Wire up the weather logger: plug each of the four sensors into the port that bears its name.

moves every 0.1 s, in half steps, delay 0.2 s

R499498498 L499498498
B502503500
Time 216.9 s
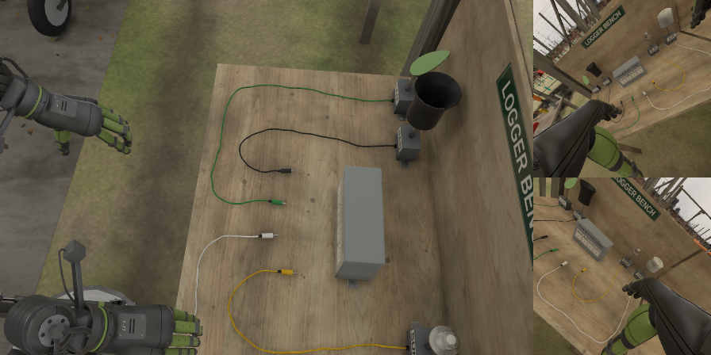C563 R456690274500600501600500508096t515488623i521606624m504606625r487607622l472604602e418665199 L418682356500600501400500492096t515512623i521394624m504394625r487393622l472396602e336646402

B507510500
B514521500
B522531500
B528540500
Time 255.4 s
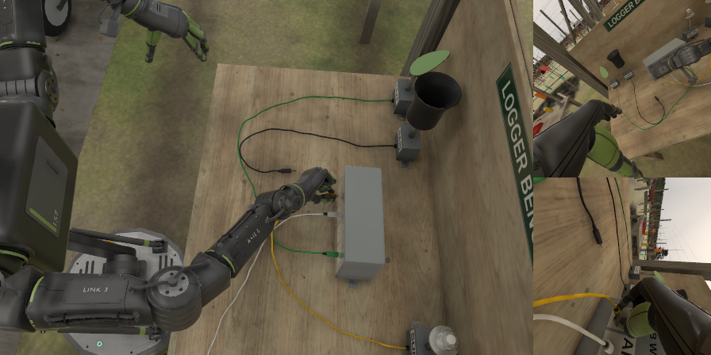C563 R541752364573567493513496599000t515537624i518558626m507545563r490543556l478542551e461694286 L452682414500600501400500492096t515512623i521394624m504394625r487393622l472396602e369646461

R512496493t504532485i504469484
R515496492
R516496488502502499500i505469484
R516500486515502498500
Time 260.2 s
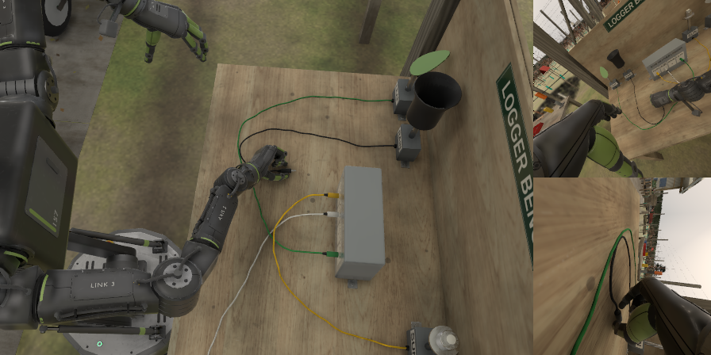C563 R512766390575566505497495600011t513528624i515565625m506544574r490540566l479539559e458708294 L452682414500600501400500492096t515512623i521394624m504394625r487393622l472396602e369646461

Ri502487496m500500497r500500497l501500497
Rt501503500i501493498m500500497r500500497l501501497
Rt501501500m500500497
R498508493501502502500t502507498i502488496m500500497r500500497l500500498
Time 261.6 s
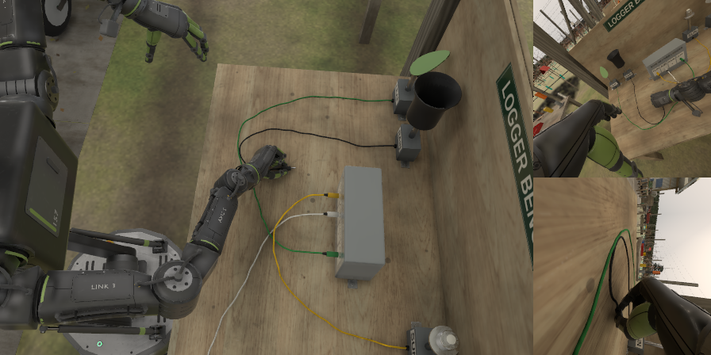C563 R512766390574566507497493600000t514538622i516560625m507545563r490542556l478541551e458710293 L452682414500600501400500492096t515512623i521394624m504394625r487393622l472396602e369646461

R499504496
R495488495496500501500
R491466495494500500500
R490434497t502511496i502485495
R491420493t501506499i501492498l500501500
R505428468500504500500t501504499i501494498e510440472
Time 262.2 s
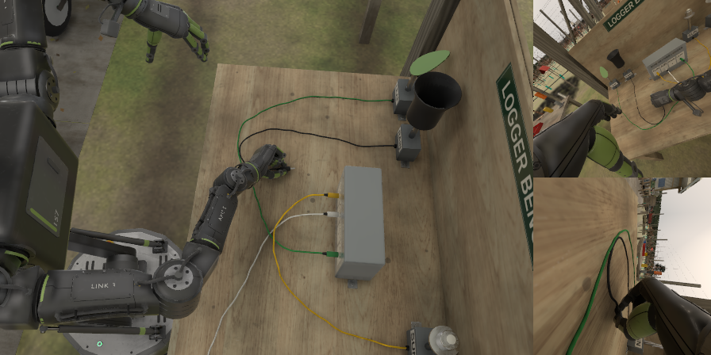C563 R512763390574567506497495600000t515538623i516559624m507545562r490543556l478541551e459706293 L453682414500600501400500492096t515512623i521394624m504394625r487393622l472396602e369646461

R516450440
R527474418499506502500i501494498
R529492410499506502500t500506498i501493498
R527498408500506500500
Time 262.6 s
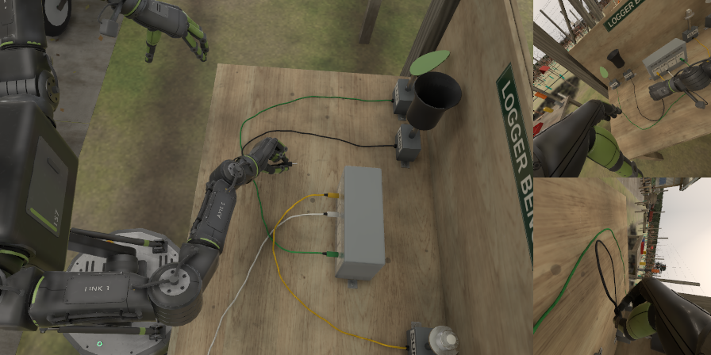C563 R513749383574567504498496600001t515536623i516559625m507545562r490543556l478542551e461695286 L452682414500600500400500492096t515512623i521394624m504394625r487393622l472396602e369646461

R525500407500506500500
R527500410500506500500
R527498410500506500500e488484445
R527500410499506502500
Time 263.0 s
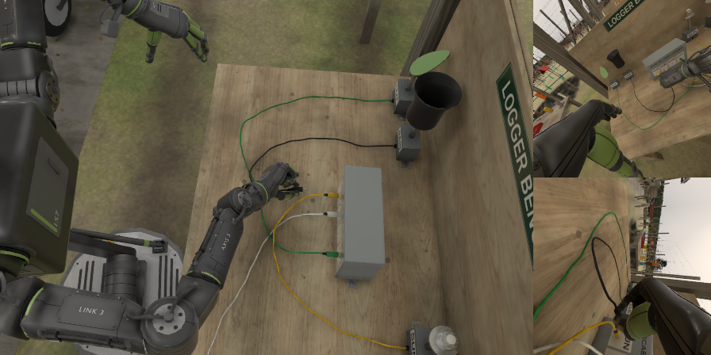C563 R519749364574567501503496600001t515536623i516560625m507545562r490543556l478542551e460693271 L452682414500600501400500492096t515512623i521394624m504394625r487393622l472396602e369646461

R531502411499508502500
R534510428
R537512450
R530512473
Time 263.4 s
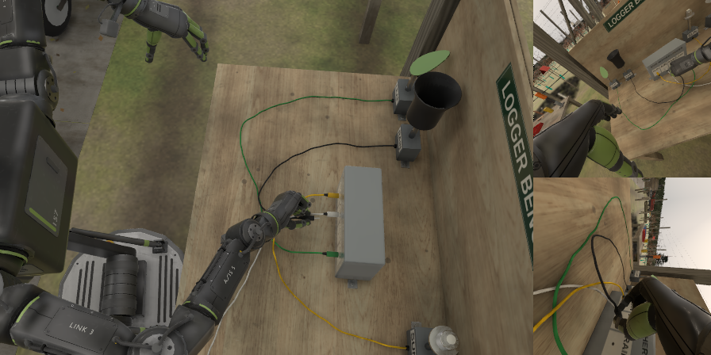C563 R526749345574568497508496600001t515536623i516560625m507545562r490543556l478542551e456690259 L452682414500600501400500492096t515512623i521394624m504394625r487393622l472396602e369645461

R521510491
R513508499
R504504499
hold
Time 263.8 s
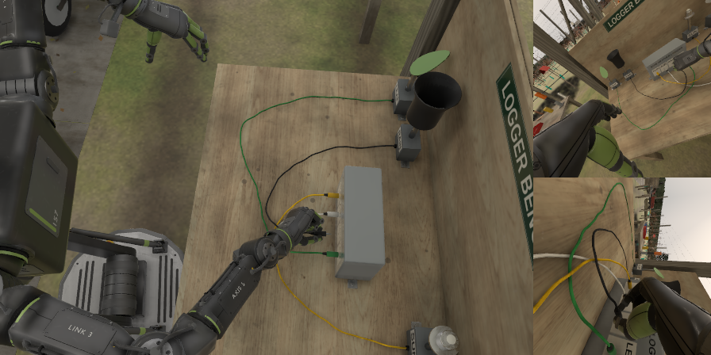C563 R533752338573568496508496600001t515536623i516560625m507545562r490543556l478542551e456689258 L452682414500600501400500492096t515512623i521394624m504394625r487393622l472396602e369646461

hold
hold
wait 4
R502494499501504498500
R507490498501508498500
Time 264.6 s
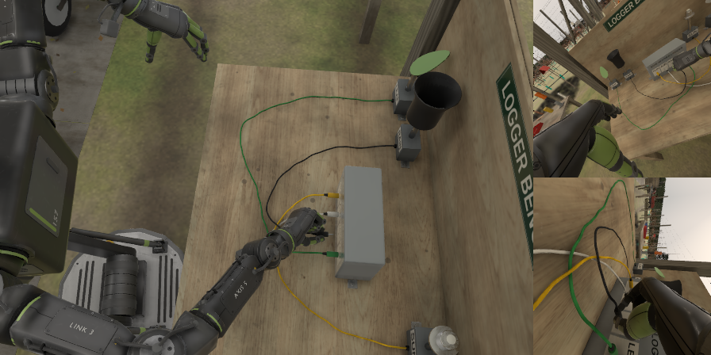C563 R533753338573568496508496600001t515536623i516560625m507545562r490543556l478542551e457690259 L452682414500600501400500492096t515512623i521394624m504394625r487393622l472396602e369646461

R509492498500508500500
R508496500
R508498502
R508498500
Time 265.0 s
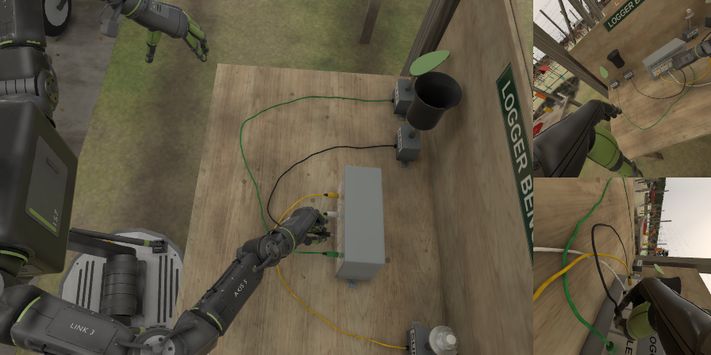C563 R535752338573568493513496599001t515536623i516560625m507545562r490543556l478542551e457691260 L452682414500600501400500492096t515512623i521394624m504394625r487393622l472396602e369646461

R509498498
R507496496
R505496495501500498500
Rt499508498i501491498
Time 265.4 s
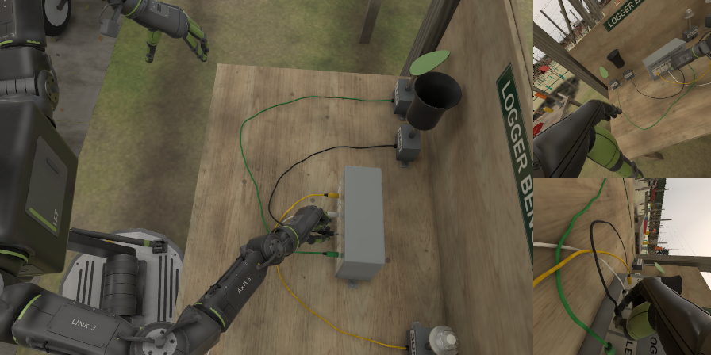C563 R537753339573568493513496599001t515536623i516559625m507545562r490543556l478542551e457690262 L452682414500600501400500492096t515512623i521394624m504394625r487393622l472396602e369646461

Rt499510497i502489497
Rt499513496i502487496
Rt500516494i503485494
R504498495t501517493i503483493
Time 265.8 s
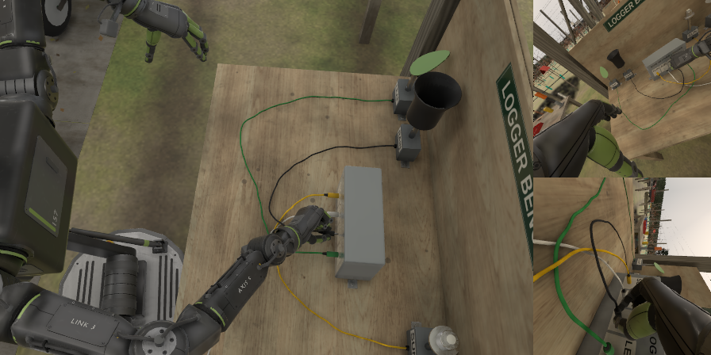C563 R537752339574567493513496599000t515536623i516559625m507545562r490543556l478542551e458690262 L452682414500600501400500492096t515512623i521394624m504394625r487393622l472396602e369645461

R506500493
R508500492
R508498492
R511498491
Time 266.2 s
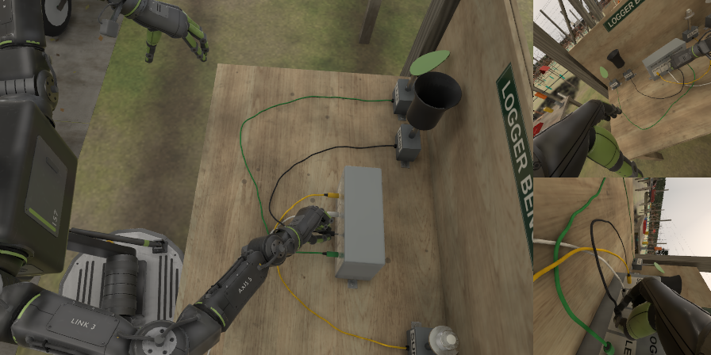C563 R538752339574567493513496599000t515537623i517559625m507545562r490543556l478542551e458690262 L452682414500600501400500492096t515512623i521394624m504394625r487393622l472396602e369645461

hold
hold
hold
R501498496t501508497i501492497
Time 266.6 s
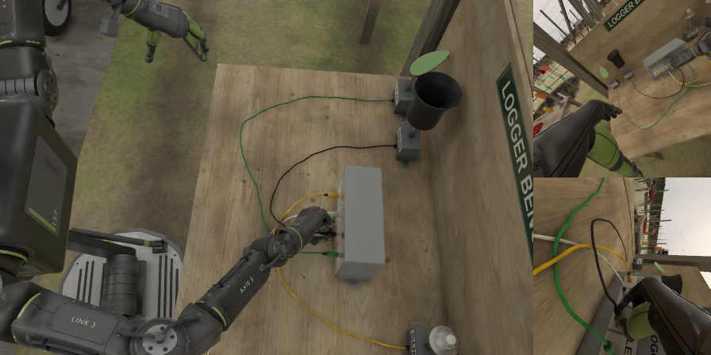C563 R539753338574567493512496599000t515537623i517559625m507545562r490543556l478542551e458690263 L452682414500600501400500492096t515512623i521394624m504394625r487393622l472396602e369645461

R499498498500500500500t501500500i500499500
R498500499500498500500t500498500i500502500
R498500499501496498500t500496500i500504500
R498498501501494498500
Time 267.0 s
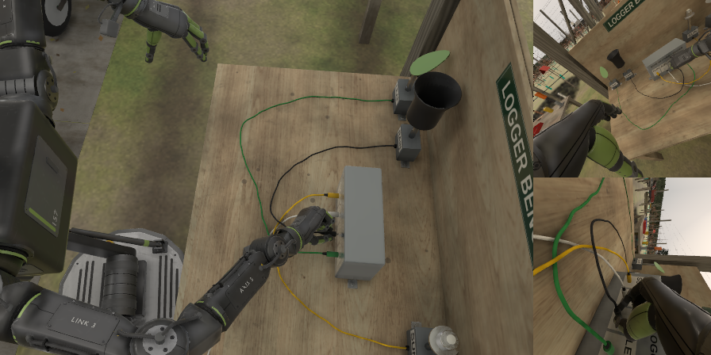C563 R539753339574567493512496599001t515536623i517559625m507545562r490543556l478542551e458690263 L452682414500600501400500492096t515512623i521394624m504394625r487393622l472396602e369645461

R496498501500494500500i500502500
R496498501500496500500
hold
hold
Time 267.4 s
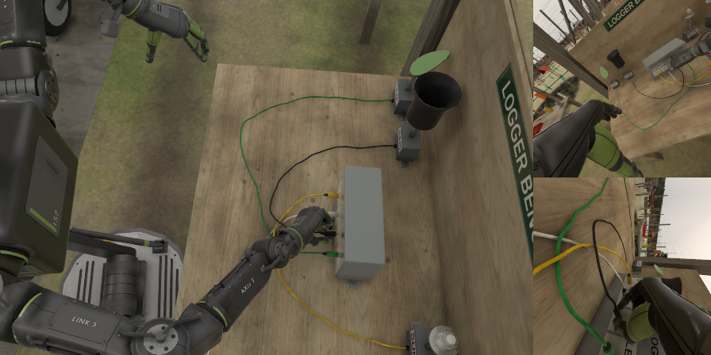C563 R539753339574567496509496600006t515532623i517563625m507545562r490543556l478542551e458689263 L452682414500600501400500492096t515512623i521394624m504394625r487393622l472396602e369646461

Rt500501500
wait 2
R497500497t501496501i499498500m500499512r500497510l501497509
hold
R499502496i499497500
Ri500497501
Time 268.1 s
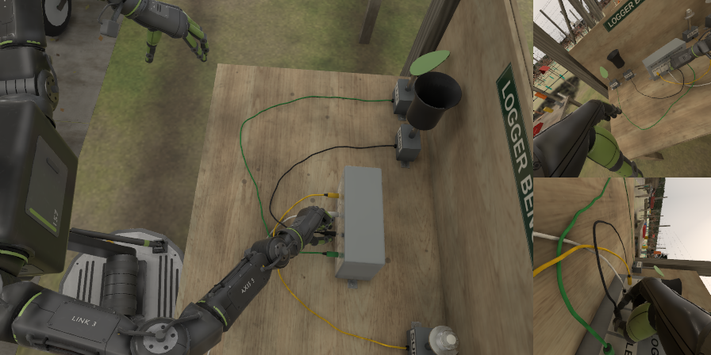C563 R538753339574567497508496600006t514532623i517563625m507544565r490542558l478541552e458689263 L452682414500600501400500492096t515512623i521394624m504394625r487393622l472396602e369646461

Ri500497500
Ri501495500
Ri501494500
Rt500501500i500499499
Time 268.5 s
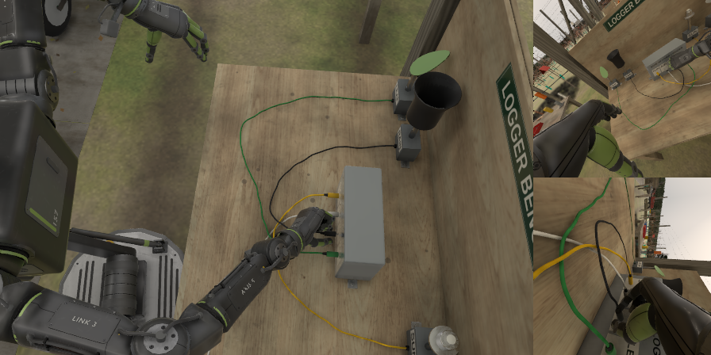C563 R538754339574567497508496600008t515529624i516559626m507544574r490540566l479539560e458689263 L452682414500600501400500492096t515512623i521394624m504394625r487393622l472396602e369646461

R499496496t501509498i501492496m500500499r500501499l500500499
R500494494t502521494i503481491m500500497r500500497l500500497
R503492490t503530488i506472485r500500497l501500497
R507492489t502525490i505475487m500500497r500500497
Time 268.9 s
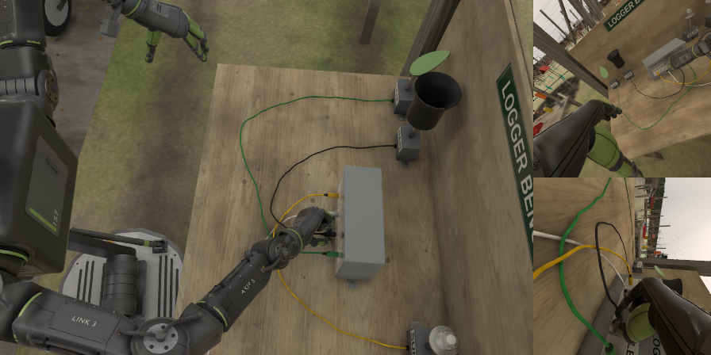C563 R538754339574567497508496600004t515530624i516556625m507544574r490540566l479539559e458689263 L452682414500600501400500492096t515512623i521394624m504394625r487393622l472396602e369646461

R511494489t502526489i505473486m500500497r500500497l501501498
R514492487501502498500t503528487i506471483m500500497l500500498
R516494488i506470483m500500497r500500497l500500498
R516494488i505471483m500500497r500501497l500500498
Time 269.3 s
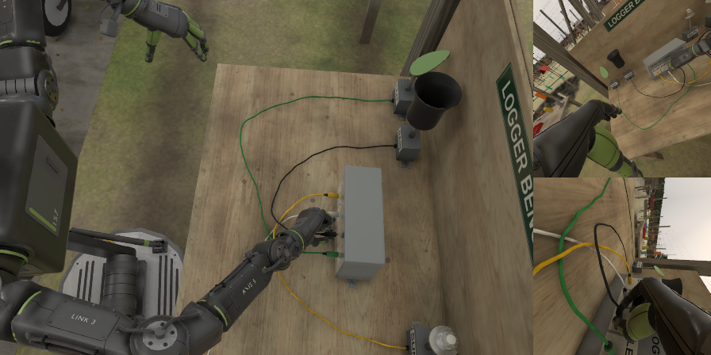C563 R539753339574567497507496600000t516534623i517555624m507544570r490540562l479540556e458687264 L452682414500600501400500492096t515512623i521394624m504394625r487393622l472396602e369645461

Ri505471484m500500497l500501498
hold
Rt501527488m500500497r500501498l500501498
hold
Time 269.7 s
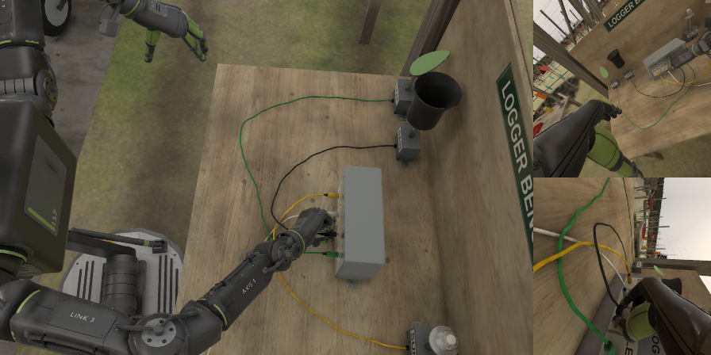C563 R539753339574568498507495600000t517535623i517555624m507544566r490541558l479540553e458687264 L452682414500600501400500492096t515512623i521394624m504394625r487393622l472396602e369645461

R516494488501502498500
R516496488515502498500m500501499r500501499l500501499
R516496488524502496500
R518498488505502497500
R519496493480502499500
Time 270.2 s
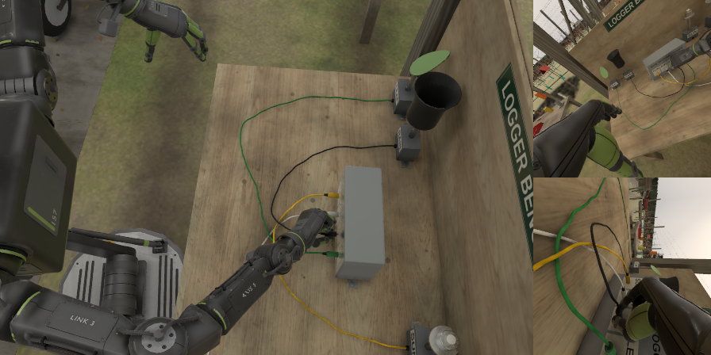C563 R539753339574568503507488599000t517534623i517555624m507545563r490542556l478542551e458689263 L452682414500600501400500492096t515512623i521394624m504394625r487393622l472396602e370645461

R519494497465502501500
R518494495467504499500
R517494490492504498500i505471483r499501500
R514494485518502497500
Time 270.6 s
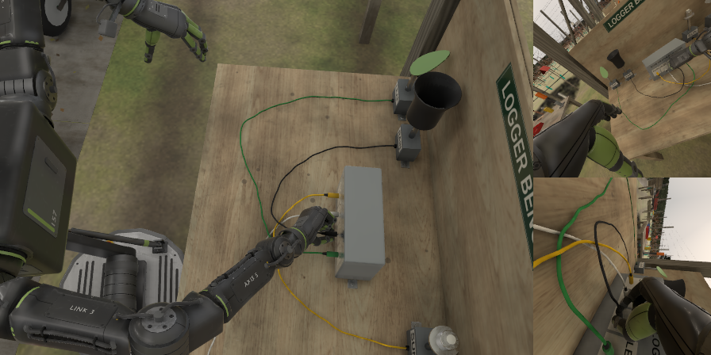C563 R540753339573568494507502600001t518534623i517554624m507545563r490542556l478542551e459684268 L452682414500600501400500492096t515512623i521394624m504394625r487393622l472396602e370645461

R515494481518502497500
R515494483t498528487i505472484
hold
hold
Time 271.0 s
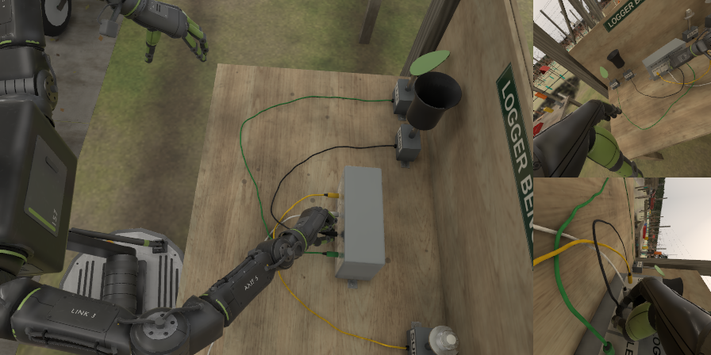C563 R540753339574568498507496600000t518534623i517554624m507545563r490543556l478542551e459686266 L452682414500600501400500492096t515512623i521394624m504394625r487393622l472396602e370645461

R506496493t499515495i502485493
R497498497t501500500i501500500
R494498498t500498500i500502500
R492496498501500498500t501496500i501504500
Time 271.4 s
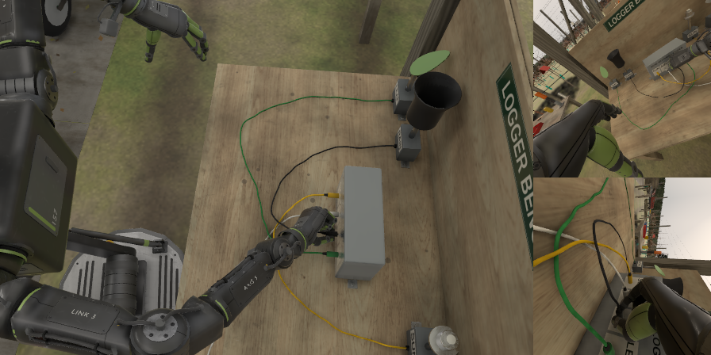C563 R540754339574567497508496600001t517534623i516555624m507545563r490543556l478542551e459687266 L452682414500600501400500492096t515512623i521394624m504394625r487393622l472396602e370645461

R490494499501500498500i500503500
R490494499501502498500
R492496500501502498500
Rt499499500i499503500m500499505r500498503l501498502
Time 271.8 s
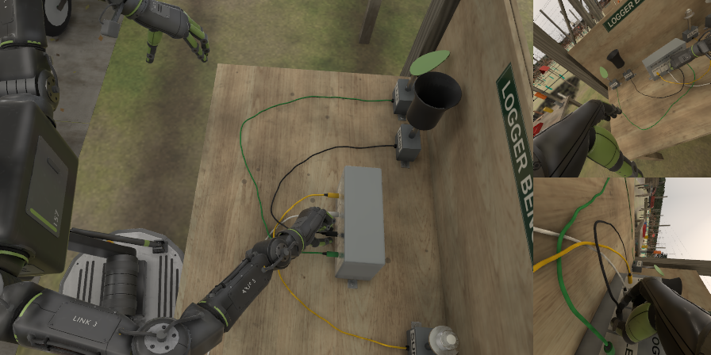C563 R539753339575566496509496600007t518530623i517559624m507545563r490543556l478542551e458689263 L453682414500600501400500492096t515512623i521394624m504394625r487393622l472396602e369645461

Rt498499501i499504501m500500506r501497504l500499503
Rt497499501i498504501m499500506r500500505l501498506
Ri499503501m499500502r500500503l500499504
Rm500500502r500500502
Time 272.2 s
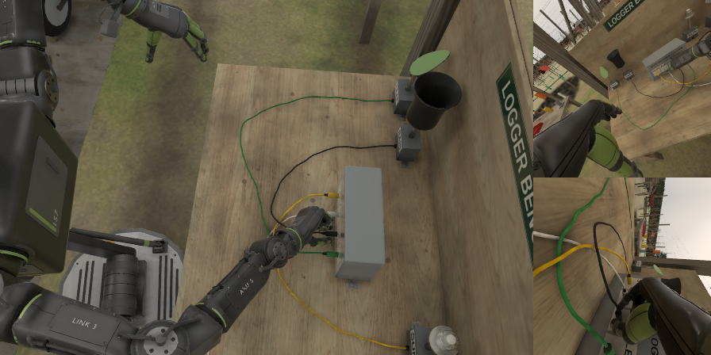C563 R538753339575566496509496599010t517529624i516563625m507545568r490540559l478541553e458691262 L452682414500600501400500492096t515512623i521394624m504394625r487393622l472396602e369646461

Rt499505500i500495500m500499505r500499505l501499503
R501496498
R503494497t500505500i500494500
Rt500502500i500494500
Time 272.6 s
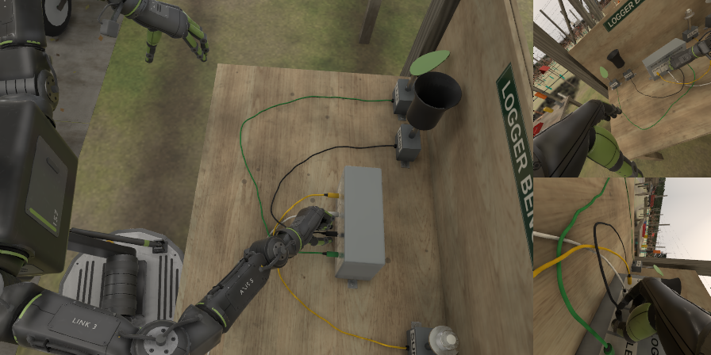C563 R538753339575566496509496599007t515531624i516562626m506544572r490540564l479539558e458691262 L452682414500600501400500492096t515512623i521394624m504394625r487393622l472396602e369646461

R500496500t500499500i501494500
Rt500506499i501493498
Rt502520493i503482492m500500497r500500498l500501498
Rt504533486i506472485r500500497l500500497
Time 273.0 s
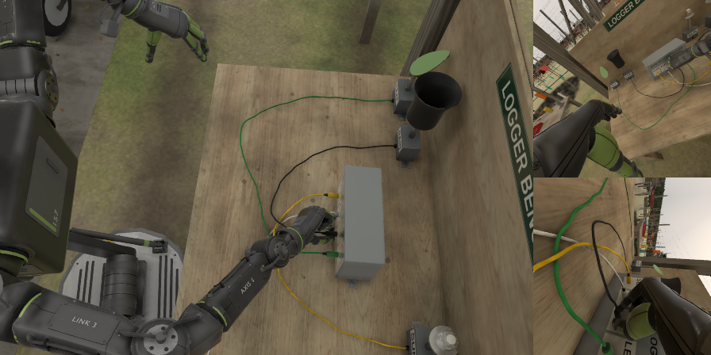C563 R539752339575566496509496599003t515531625i516557626m506544574r490540566l479539559e458690263 L452682414500600501400500492096t515512623i521394624m504394625r487393622l472396602e369646461

Rt504535483i506469482m500500497l501500497
R499498498t505535483i507468482m500500497r500500497l501501497
R501498496t504532485i506471484m500500497r500500497l501501498
R504498495t503524491i504478490m500500497l500500498
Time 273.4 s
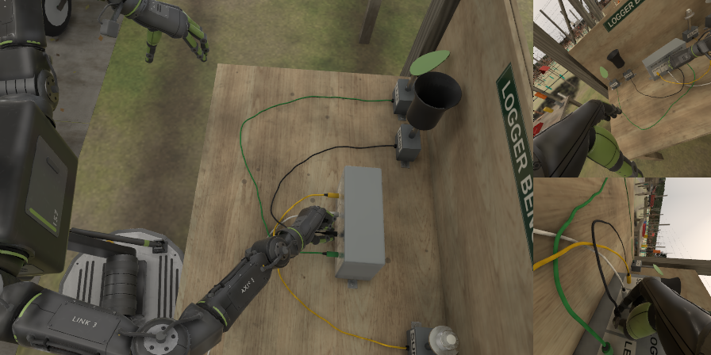C563 R539752339575566496509496599000t515535624i516555625m506544571r490540563l479539556e458690263 L452682414500600501400500492096t515512623i521394624m504394625r487393622l472396602e369646461

R508496492502500499500t502518494i503483493m500500497r500500497l500500498
R513498491513500497500t503521492i504480491m500500497l500500498
R516498488521500498500t502525490i504477489m500500497r500501497l500501498
R516500488504500499500t501529487i505474487m500500497
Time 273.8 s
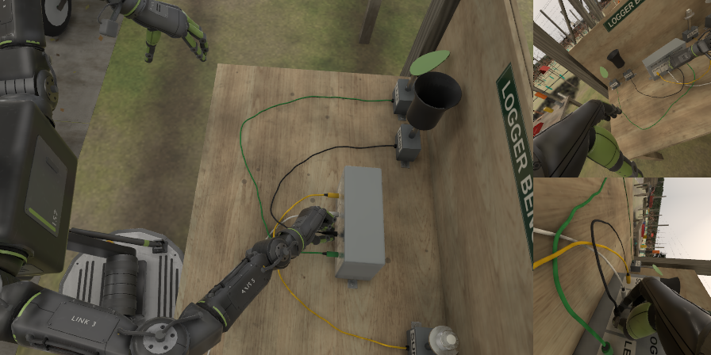C563 R540752339575566498509494599001t516534624i516556625m506544567r490540560l479540554e458689263 L452682414500600501400500492096t515512623i521394624m504394625r487393622l472396602e369646461

R515498490484502500500t501532486i506471485m500500497r500501498l500501499
R515498492484502500500t502534484i506468482m500501498r500501498l500501499
R513498489492502500500
Rt502534483m500501499r499501499l500501499
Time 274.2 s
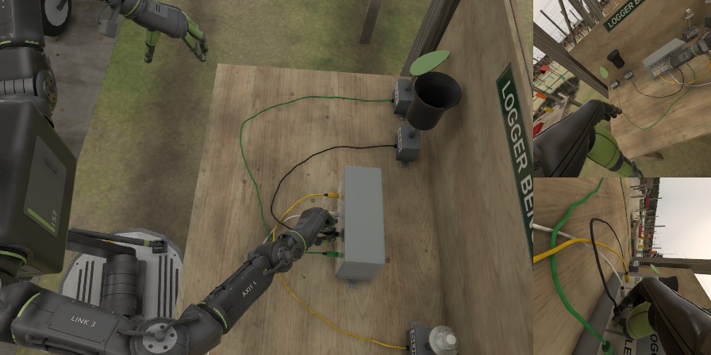C563 R540752339575566498508494599000t517535624i517556625m506544564r490541557l479541552e458690264 L452682414500600501400500492096t515512623i521394624m504394625r487393622l472396602e369645461

Rr499502499
hold
R513498489
Rt501526489i505475487
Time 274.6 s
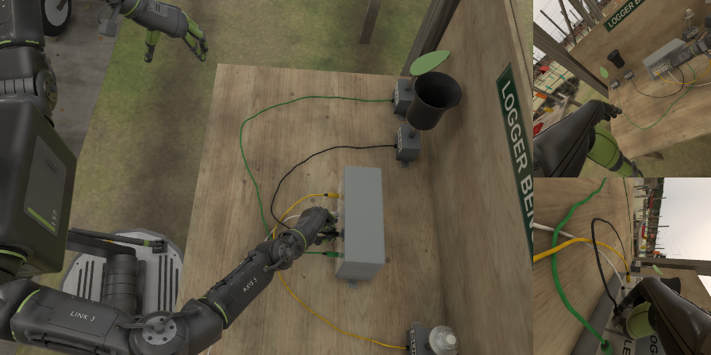C563 R540752339575566498508495600000t517535624i516556625m506545563r490543556l478542551e458687265 L452682414500600501400500492096t515512623i521394624m504394625r487393622l472396602e369645461

R506498493t500509497i502491497
R499498498t500499500i500501500r500499500
R496498499t500497500i499503500
R492496498t500496500i499505500
R482484499t499484499i499518499m500499505r500500503l500498504
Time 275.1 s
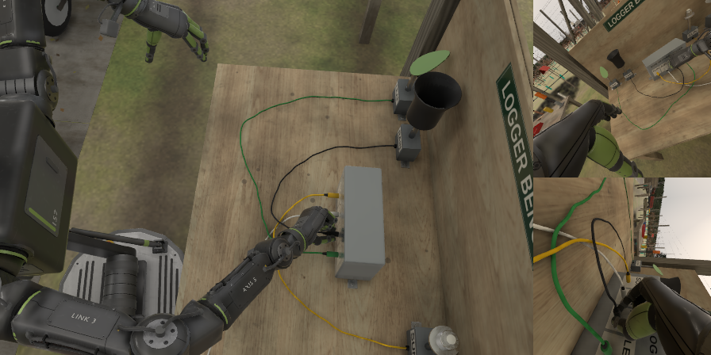C563 R540752339575566497508495600003t517533624i516557626m506545563r490543556l478542551e458688264 L452682414500600501400500492096t515512623i521394624m504394625r487393622l472396602e370645461

R469470498t498483500i499522499m500499504r500499504l500499503
R454460485t498487500i499515500m500499507r500498507l501498506
R442456470i500505500m500500506
R436456455t499499500m500500506r500500504l500500503
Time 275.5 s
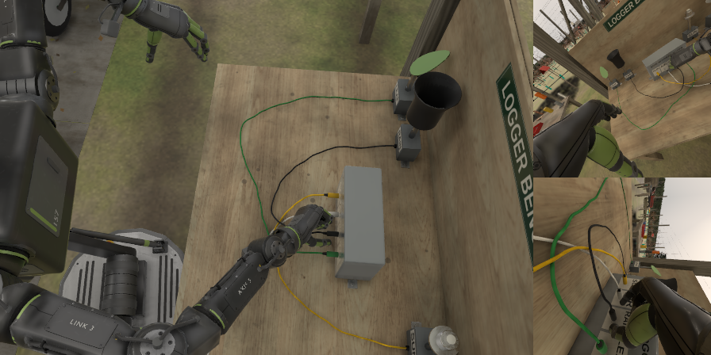C563 R536748339575566496509496600027t516518624i515577625m506544567r490542559l478541554e457688261 L452682414500600501400500492096t515512623i521394624m504394625r487393622l472396602e369646461

R434458447499502502500m500500504r500500502l500500502
R435460443r500500502
R436458445e455464438
R442464453r500500502l501500501
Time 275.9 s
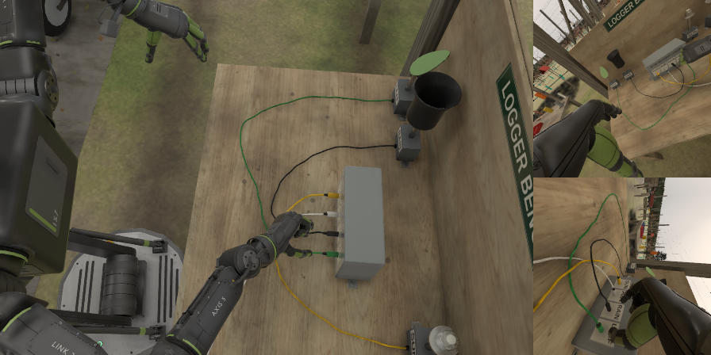C563 R523739329575566495510496599030t515516624i515578625m506544573r490541564l478540558e451684246 L452682414500600501400500492096t515512623i521394624m504394625r487393622l472396602e369646461

R452472462
R466478472499500502500
R479488480
R488494491
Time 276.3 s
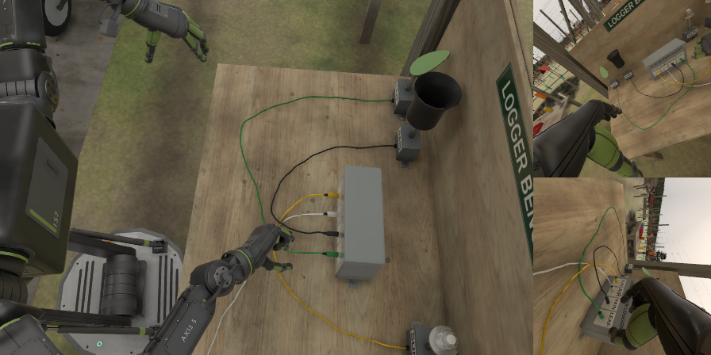C563 R512732320575566496509496599030t515516624i515578625m506544574r490541566l479539559e441678234 L452682414500600501400500492096t515512623i521394624m504394625r487393622l472396602e369646461

R495496496
hold
hold
hold
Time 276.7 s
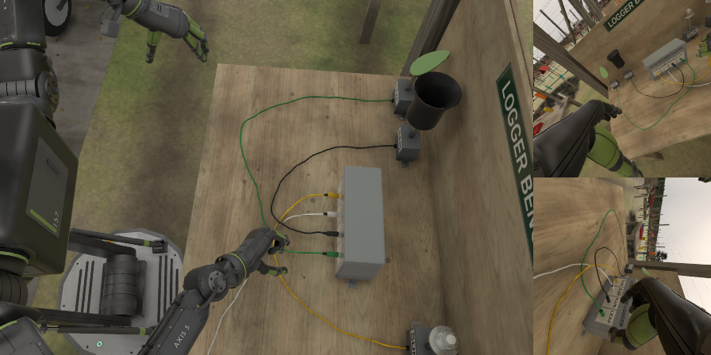C563 R510731318575566495510496599030t515516624i515578625m506544574r490541566l479539559e439677232 L452682414500600501400500492096t515512623i521394624m504394625r487393622l472396602e369646461

hold
hold
hold
hold
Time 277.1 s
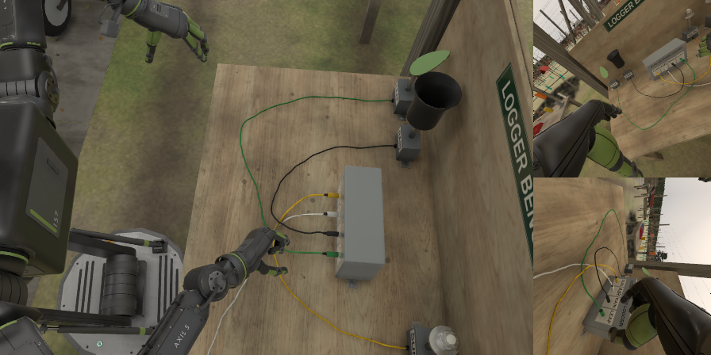C563 R510731318575566495510496599030t515516624i515578625m506544574r490541566l479539559e439676232 L452682414500600501400500492096t515512623i521394624m504394625r487393622l472396602e369646461

hold
hold
hold
hold
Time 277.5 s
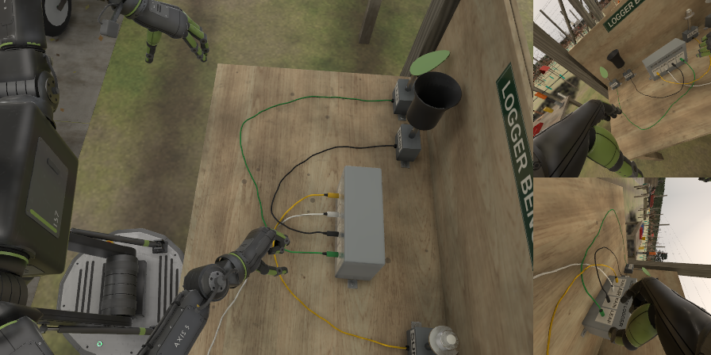C563 R510731318575566495510496599030t515516624i515578625m506544574r490541566l479539559e439676232 L452682414500600501400500492096t515512623i521394624m504394625r487393622l472396602e369646461

done
